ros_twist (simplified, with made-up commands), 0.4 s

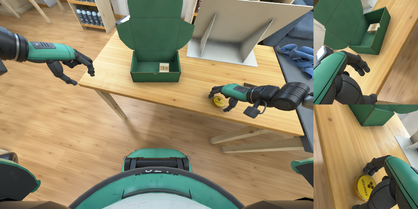R 401 -293 18, 0 0 -100, 86 52 0, 73, tips 15 3 125, 24 91 126, 7 91 125, -10 40 66, -22 39 60. L 424 262 170, 1 0 -100, -71 71 -1, 47, tips 14 -16 124, 24 -78 125, 7 -77 125, -10 -40 66, -21 -39 59. Base. Head 0 50. Camera 173 0 457, 44 0 -90, 0 -100 0

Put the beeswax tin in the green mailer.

right_twist: {linear: {x: 0.000, y: 0.000, z: -0.003}, angular: {x: 0.00, y: 0.00, z: 0.00}}
right_gripper: {position: 0.067}
right_thumb: {thumb_x: 0.000, thumb_y: 0.006, thumb_z: 0.000}
right_index: {index_x: 0.000, index_y: -0.006, index_z: 0.000}
right_middle: {middle_x: 0.000, middle_y: -0.011, middle_z: 0.000}
right_ring: {ring_x: 0.000, ring_y: 0.000, ring_z: 0.000}
right_little: {little_x: 0.000, little_y: 0.000, little_z: 0.000}
left_twist: {linear: {x: 0.000, y: 0.000, z: 0.000}, angular: {x: 0.00, y: 0.00, z: 0.00}}
left_gripper: {position: 0.047}
left_thumb: {thumb_x: 0.000, thumb_y: 0.000, thumb_z: 0.000}
left_index: {index_x: 0.000, index_y: 0.000, index_z: 0.000}
left_middle: {middle_x: 0.000, middle_y: 0.000, middle_z: 0.000}
left_ring: {ring_x: 0.000, ring_y: 0.000, ring_z: 0.000}
left_little: {little_x: 0.000, little_y: 0.000, little_z: 0.000}
cmd_vel: {linear: {x: 0.000, y: 0.000}, angular: {z: 0.000}}
head: {pan: 0.00, tilt: 0.00}
